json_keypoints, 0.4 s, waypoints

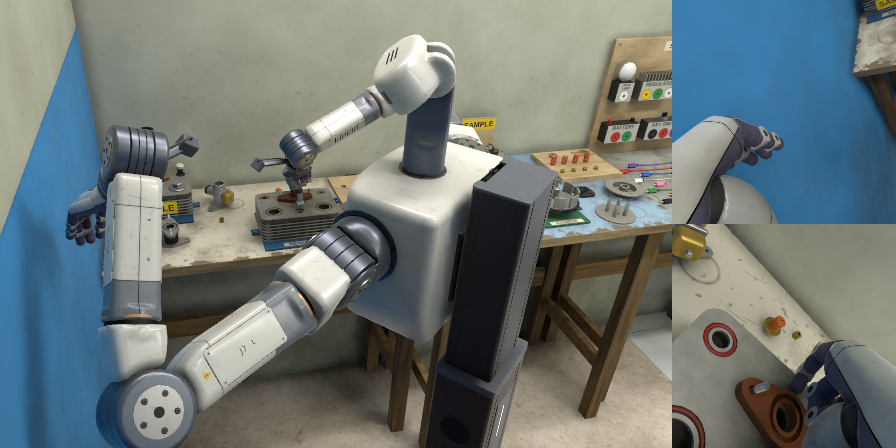R 536 -272 78, -11 -12 -99, 77 -64 0, 30, tips 16 16 108, 16 78 108, 7 45 63, -10 43 56, -22 42 51. L 366 389 339, 0 0 -100, -100 4 0, 96, tips 15 12 123, 21 -106 124, 4 -106 125, -13 -107 122, -28 -104 102. Base. Camera -361 863 879, 48 -71 -52, -82 -58 3
{"right": {"points": [549.1, -257.8, 196.0, 517.1, -256.2, 77.6, 555.7, -288.4, 77.4], "thumb": [15.8, 15.9, 107.8], "index": [16.3, 77.6, 107.5], "middle": [6.6, 44.7, 62.7], "ring": [-10.1, 42.6, 55.9], "little": [-21.9, 42.0, 51.0]}, "left": {"points": [365.9, 389.4, 459.2, 308.1, 391.4, 339.1, 424.0, 386.5, 339.3], "thumb": [15.0, 12.0, 123.1], "index": [21.1, -105.7, 124.2], "middle": [4.0, -106.2, 125.3], "ring": [-12.6, -106.9, 121.5], "little": [-28.2, -104.4, 102.2]}, "base": [0.0, 0.0, 0.000]}

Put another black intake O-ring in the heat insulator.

{"right": {"points": [550.9, -256.2, 211.0, 518.8, -254.5, 92.7, 557.5, -286.9, 92.5], "thumb": [15.8, 16.0, 107.7], "index": [15.3, 78.7, 107.6], "middle": [6.6, 43.7, 68.7], "ring": [-10.0, 41.6, 59.9], "little": [-20.9, 40.0, 54.0]}, "left": {"points": [365.9, 389.4, 459.2, 308.2, 391.4, 339.1, 424.1, 386.5, 339.3]}, "base": [-0.1, -0.1, 0.000]}
